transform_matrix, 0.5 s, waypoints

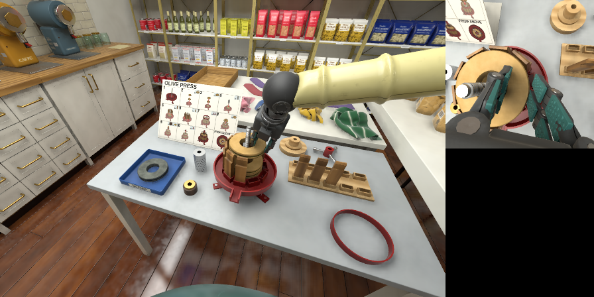R 629 -26 981, 42 7 -91, -27 -94 -20, 36. Head 11 40. Camera 134 15 1353, 75 14 -64, 19 -98 0
matrix: 0.868 -0.271 0.416 0.629 -0.328 -0.942 0.071 -0.026 0.373 -0.198 -0.907 0.981; gripper: 0.036
head: 0.186 0.698

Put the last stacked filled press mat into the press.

matrix: 0.868 -0.270 0.416 0.628 -0.329 -0.942 0.073 -0.025 0.372 -0.200 -0.906 0.939; gripper: 0.028
head: 0.189 0.696
